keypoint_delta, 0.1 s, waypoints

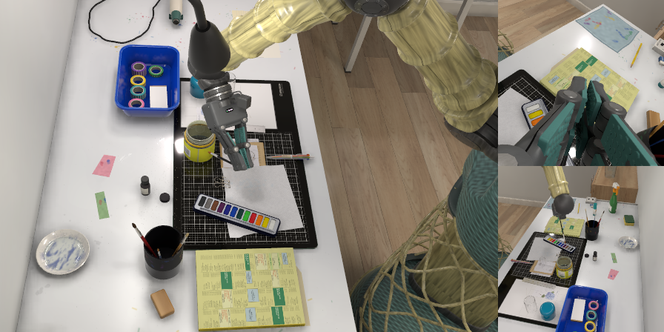R 90 950 758, 39 62 -68, -85 -3 -52, 3. Camera 1183, 9 78 62, 99 -11 0

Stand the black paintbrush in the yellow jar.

R452500649412415421415416444
